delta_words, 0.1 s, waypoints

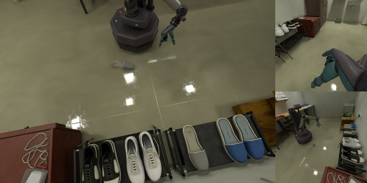R 200 822 712, 10 81 -57, -99 1 -17, 69, tips 15 -10 124, 15 104 124, 6 44 74, -10 40 66, -21 39 59. Base. Camera 1308, -3 93 36, 100 3 0

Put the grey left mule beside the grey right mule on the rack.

R right 0 close 1t500500500i500500500m500500500r500500499l500500500 B492440498
